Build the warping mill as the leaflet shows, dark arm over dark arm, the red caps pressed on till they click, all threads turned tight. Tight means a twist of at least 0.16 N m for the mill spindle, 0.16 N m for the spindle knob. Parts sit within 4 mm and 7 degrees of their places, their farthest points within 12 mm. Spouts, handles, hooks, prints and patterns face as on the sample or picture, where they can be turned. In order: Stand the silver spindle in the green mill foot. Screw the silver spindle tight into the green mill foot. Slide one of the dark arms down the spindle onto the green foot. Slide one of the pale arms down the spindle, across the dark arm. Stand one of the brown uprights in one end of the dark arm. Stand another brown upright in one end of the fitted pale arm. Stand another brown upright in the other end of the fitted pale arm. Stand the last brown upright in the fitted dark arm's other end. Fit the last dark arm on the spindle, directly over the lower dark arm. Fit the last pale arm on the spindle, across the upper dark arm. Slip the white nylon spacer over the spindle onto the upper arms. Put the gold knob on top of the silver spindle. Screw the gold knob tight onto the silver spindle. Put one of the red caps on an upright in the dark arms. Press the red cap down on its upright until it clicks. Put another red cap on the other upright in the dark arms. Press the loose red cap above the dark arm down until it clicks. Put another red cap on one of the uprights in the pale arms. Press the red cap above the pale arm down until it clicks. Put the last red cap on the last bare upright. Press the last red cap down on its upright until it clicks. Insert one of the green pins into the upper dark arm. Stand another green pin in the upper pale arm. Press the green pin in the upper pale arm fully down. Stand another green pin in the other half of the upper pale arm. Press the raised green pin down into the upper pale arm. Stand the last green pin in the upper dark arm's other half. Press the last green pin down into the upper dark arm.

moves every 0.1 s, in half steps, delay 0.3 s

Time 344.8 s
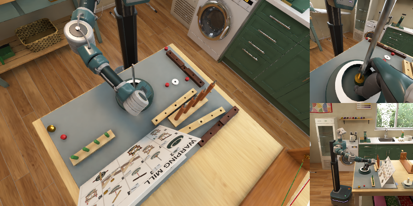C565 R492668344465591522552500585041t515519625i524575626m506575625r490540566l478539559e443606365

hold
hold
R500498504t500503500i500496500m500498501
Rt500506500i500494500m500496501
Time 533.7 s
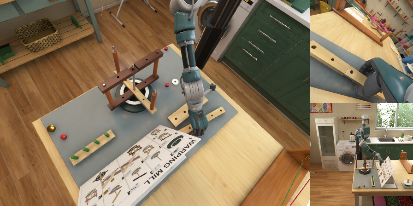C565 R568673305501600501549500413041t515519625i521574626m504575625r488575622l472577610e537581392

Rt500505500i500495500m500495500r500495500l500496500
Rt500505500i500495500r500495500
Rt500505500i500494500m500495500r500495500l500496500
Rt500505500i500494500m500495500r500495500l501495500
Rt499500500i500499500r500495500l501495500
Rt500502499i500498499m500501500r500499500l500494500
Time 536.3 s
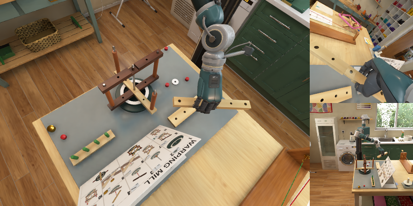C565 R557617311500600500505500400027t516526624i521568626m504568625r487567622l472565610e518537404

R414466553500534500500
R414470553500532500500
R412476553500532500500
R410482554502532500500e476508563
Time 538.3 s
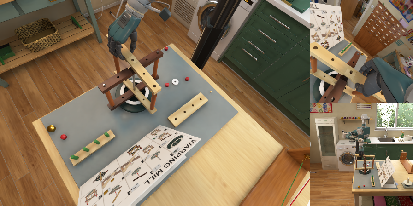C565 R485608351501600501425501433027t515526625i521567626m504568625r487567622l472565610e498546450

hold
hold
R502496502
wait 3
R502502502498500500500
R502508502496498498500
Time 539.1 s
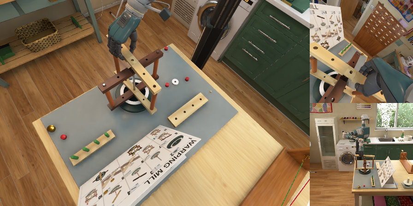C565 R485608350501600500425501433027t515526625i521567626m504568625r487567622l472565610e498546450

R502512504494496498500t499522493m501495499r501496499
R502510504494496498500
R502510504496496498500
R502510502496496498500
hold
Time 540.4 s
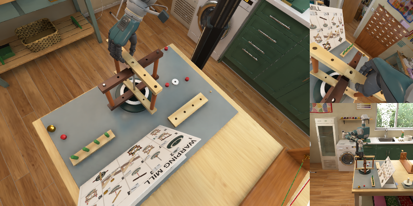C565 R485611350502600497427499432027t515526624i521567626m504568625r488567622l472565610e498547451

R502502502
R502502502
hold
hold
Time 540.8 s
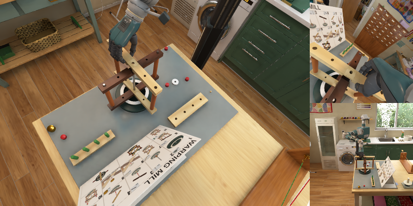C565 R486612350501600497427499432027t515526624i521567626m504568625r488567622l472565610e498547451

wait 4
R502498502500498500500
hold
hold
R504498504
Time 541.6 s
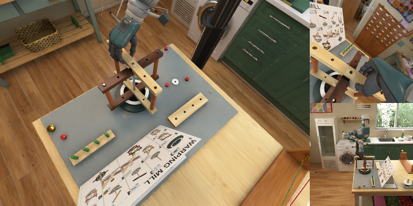C565 R485612350501600497427499432027t515526624i521567626m504568625r488567622l472565610e498547451

hold
hold
hold
R502500504
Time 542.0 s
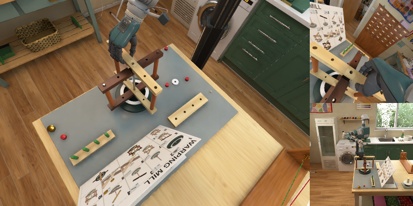C565 R485613350501600497428499431027t515526624i521567626m504568625r488567622l472565610e498547451

R502502504
R502502504
R502502504498500498500
R502502504
R502502504
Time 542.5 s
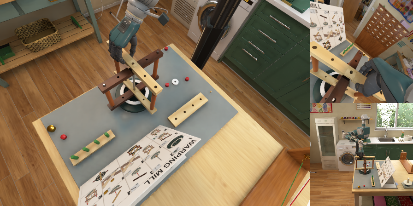C565 R485613350501600497428499431027t515526624i521567626m504568625r488567622l472565610e498548451

R502502502
Rt501522493m500495498r500495498
hold
hold
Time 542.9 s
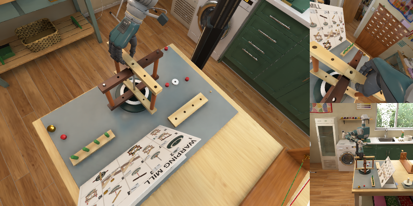C565 R485614351502600496428499431027t515526624i521567626m504568625r488567622l472565610e498548452

R504500502500502502500
R504500502502502502500
R504500502502500502500
R502500502
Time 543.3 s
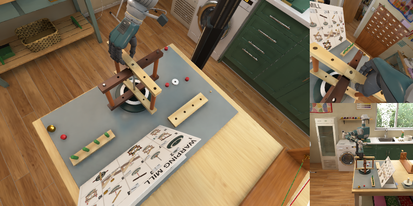C565 R485614350502600496427499431027t516526624i521567626m504567625r487567621l472565610e498548452

hold
hold
hold
R502496504498500496500
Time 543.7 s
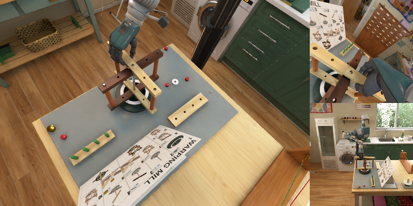C565 R485615350501600497427499431027t516526624i521567626m504567625r487567621l472565610e498548451

R502496504496498494500
R500498504496500496500
R502502504498500498500t500522493r501497499
R504504502
R504504502
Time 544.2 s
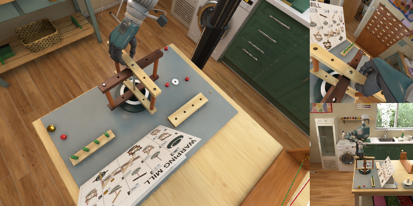C565 R485615350503600496428500431027t516526624i521567626m504567625r487567621l472565610e498548452

R504504502
R502504502
hold
hold
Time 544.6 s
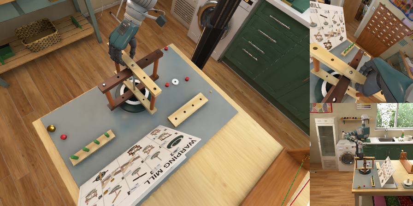C565 R485616351504600496428500431027t516526624i521567626m504568625r488567621l472565610e498548452

hold
R504498504498500500500
R504500504
R504502502498498500500
hold
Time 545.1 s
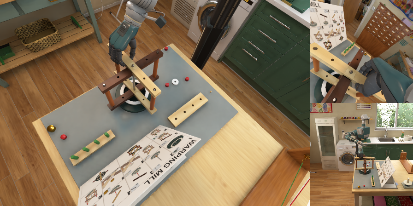C565 R485617350504600496428500431027t516526624i521567626m504568625r488567621l472565610e498548452

R504500504
hold
R502500506
R500500504
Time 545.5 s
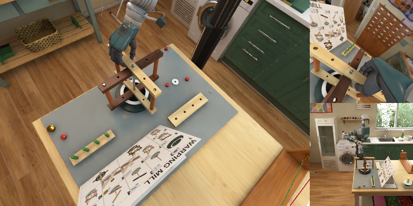C565 R485617350504600494428499430027t516526624i521567626m504568625r488567621l472565610e498548452

R500498502500502500500
R502498500
R502502502
R504504502
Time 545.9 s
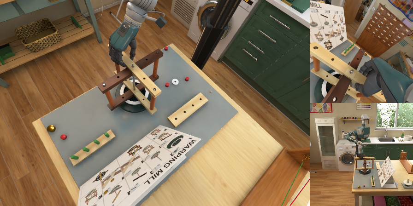C565 R485618351504600494428499430027t516526624i521567626m504568625r488567621l472565610e498549452

R504504504
R504502504
hold
R502498502
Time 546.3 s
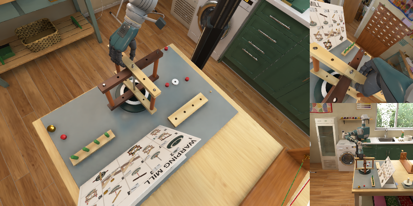C565 R485618351504600495428499431027t516526624i521567626m504568625r488567621l472565610e498549452

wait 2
R502498502500498500500
R502500502500498502500
R502502502
R504502502
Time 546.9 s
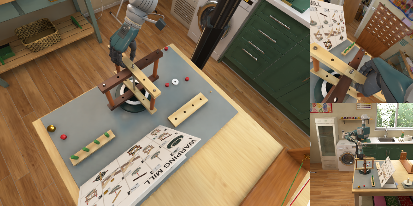C565 R485619351504600495428499431027t516526624i521567626m504568625r488567621l472565610e498549452

R502500502
hold
hold
Rt499517495i500490497m500497499r500498500
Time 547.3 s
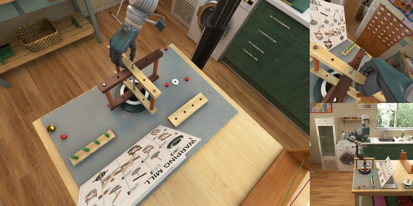C565 R485620350503600495428499431027t516526624i521567626m504568625r488567621l472565610e498549451

Rt500506499i500497499m500499500r500499500
R504498504t500499500i500501500m500501500r500501500l500501500
Rt500499500i500501500m500501500r500501500l500502500
Rt500498500i500502500m500502500r500502500l500503500
Rt500498500i500502500m500502500r500503500l500503500
Rt500494500i500506500m500506500r500506500l500507500
R502500502t499495500r500506500l500511500
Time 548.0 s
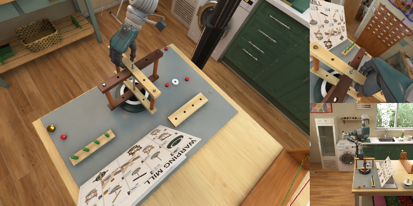C565 R485620351503600495428499431031t516524625i521569626m504569625r488568621l472566610e498549451

Rl500509500
hold
Rl501501499
hold
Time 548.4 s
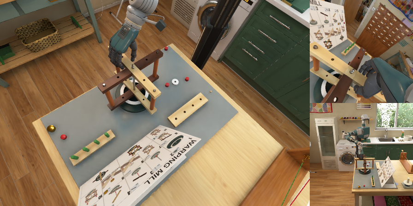C565 R485620351503600495428499430041t516519625i521575626m504575625r488575621l472576610e498549451

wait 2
R504484502
R504472502
R502468502
R502472504
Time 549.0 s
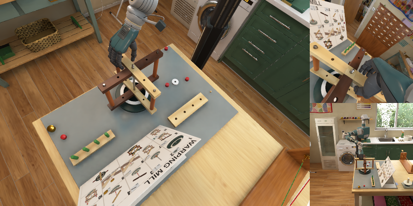C565 R485620351503600495428499430043t515518625i521575626m504575625r488575621l473578609e498549451

R504484502
R504494502
hold
hold
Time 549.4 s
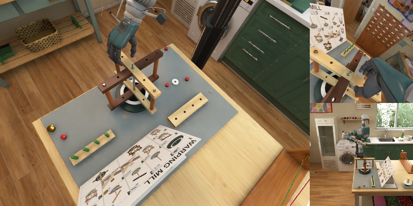C565 R485614351503600494428499431043t515518625i521576626m504575625r488575621l473578609e498549453

Ri499501500m500499500
Rt500493501i498509501m500491497r500495498l500498500
Rt500482501i497520501m501476480r500481487l502485497
Rt500475499i495525498m502470459r502465465l505468484
Rt500477497i496520496m502479459r502472456l506464462
Ri497511497m501493475r502487460l503478458
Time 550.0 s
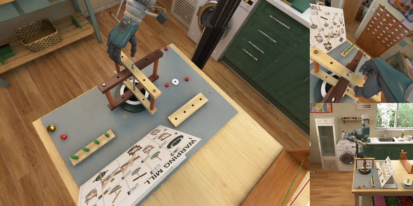C565 R485614351503600495428499430044t515517625i521578626m504573624r488574621l473578609e498548453

Rm500500488l501493470
Rm500500495r500500492l500500487
Rm500500496r500500498
hold
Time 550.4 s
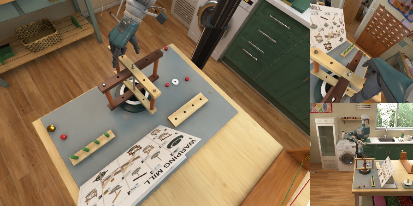C565 R485614351503600495428499430069t515490623i516605624m506543580r490540575l479538573e498548453

Rl501501499
hold
hold
hold
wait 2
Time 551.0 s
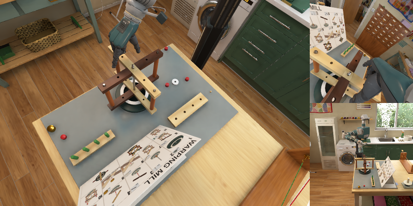C565 R485614351503600495428499430072t515488623i515606624m506543574r490540566l479539560e498548453

R506482504500504500500t500508502i500492502
R514466505500508500500t500514502i500487502
R534466511500516500500t500515500i500484498
R557478516502524502500t500512495i500488494
R581488521502532502500t500510490i500489487
R599496526502536500500t501511485i500491487e505484468
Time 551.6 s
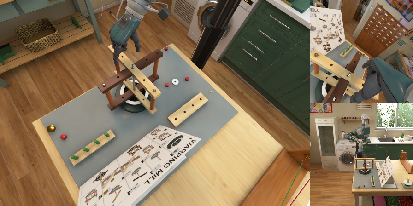C565 R487609351503600494425499434057t515498625i515595626m506543574r490540566l479539560e498548453

R607500530504538500500t502516496i501489498m500500499r500500499l500500499e506476454
R607498530504540502500t500500498i500500498m500500501r500500499l500499500
R607504530504540500500t499500497i500500498m500500501
R607510530504540500500t500512492i502487493m500500498r500500498l500500499
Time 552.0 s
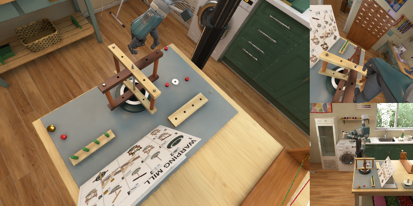C565 R504608356501600495411499454033t516513613i515579612m506543574r490540566l479539560e498546449

R603524528504538500500t499497498i500501497m501500500r500500501l500501500
R597540528506536498500t500500501i500500499r500500501
R585560525504532498500t500493498i499508499m500500501l500500501e535506417
R573576521504528500500e535516423
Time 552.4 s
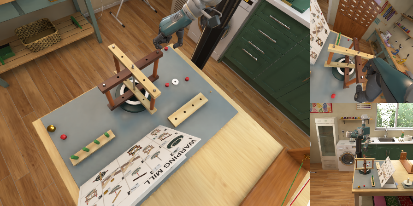C565 R527609362499600497402499482020t516522609i517571609m506543573r490540565l479539559e501542434

R553590516504520500500e536532435
R536598511502512498500e526546453
R520602507500506498500e521546467
R508604506
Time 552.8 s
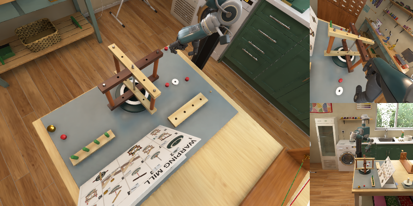C565 R544623367499600500400499504030t516516607i516578608m506543574r490540566l478539560e509543415

R504606504e517564483
R504604502e518572489
R502600502e518574495
R502592502e516570501
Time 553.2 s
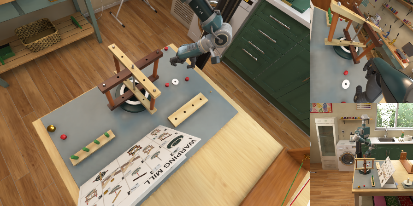C565 R547646368500600501400500509030t516516607i516578608m506543574r490540566l478539560e515553406

R502570502
R502544502
R502520502
hold
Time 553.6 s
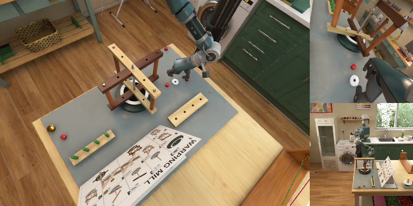C565 R547667368500600501400500509030t516516607i516578608m506543574r490540566l478539560e519569404

hold
hold
R502510502500502500500
R500522502
R502526502
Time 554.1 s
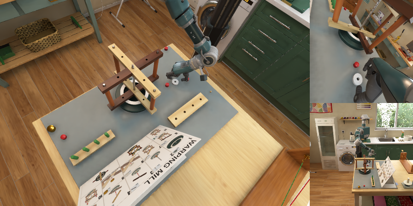C565 R547672368500600500400500509030t516516607i516578608m506543574r490540566l478539560e521573404

R502522502
R502518502
R502514502
R502506502
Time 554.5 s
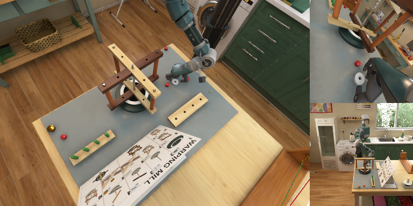C565 R547676368500600500400500509030t516516607i516578608m506543574r490540566l478539560e522575403

hold
hold
hold
Rt500502500i500497500
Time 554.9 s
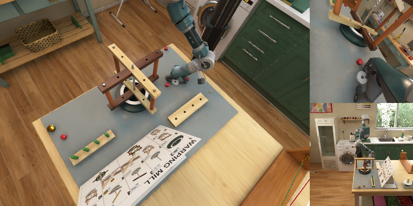C565 R547679368500600500400500509030t516516607i516578608m506543574r490540566l478539560e523577403

Rt501505500i501495500
hold
Rt501505500i501495500
Ri500495500
Ri500495500
Rt500501499i500495500
Rt500498499i500499499
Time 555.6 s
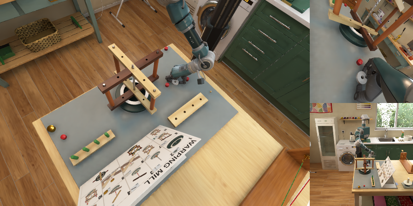C565 R547679368500600500400500509023t516521607i517573608m506543574r490540566l478539560e523577403

Rt500501499i501498499m500500498r500500498l500500498
Rt500503499i500497498m500500497r500500497l501500497
Rm500500497
Rt500504499i500495499m500500497r500500497l501501497
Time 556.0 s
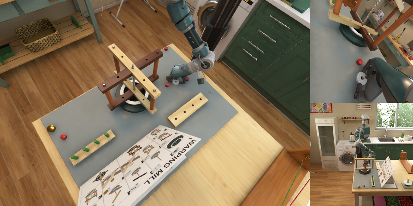C565 R547679368500600500400500509020t517521606i517569608m506543574r490540566l478539560e523577403

Ri501495499m500500497r500500497
Rm500500497l500500498
Rm500500497r500500497l500500498
hold
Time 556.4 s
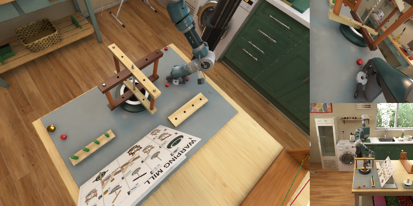C565 R547679368500600500400500509019t517523606i517569607m506543571r490540563l479539557e523577403

Rm500500497r500501497l500501498
hold
R500500500m500500497l500501498
Rm500501498r499501498
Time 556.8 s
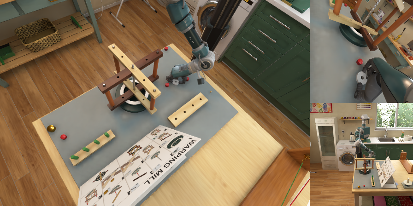C565 R547679368500600500400500509018t517523607i517569607m506544567r490540559l479540554e523577403

R502500502
hold
Rt501503499m500501499r500502499l500501499
R502490502
R502474502
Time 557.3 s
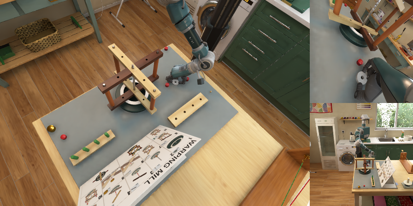C565 R547679368500600500400500509019t517523607i517569607m506544563r490541556l478541551e523577403

R502450500
R502426502
R502406502500502500500
R502396502
R502392502e475448517
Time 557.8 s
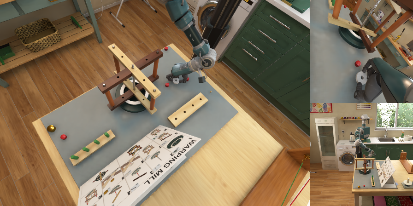C565 R547673368500600500400500509019t517523607i517569607m506545562r490543556l478542551e521575404

R502390502500502502500e479448515
R502390500e481452517
R502392502500502500500e483456519
R498392500e485454519
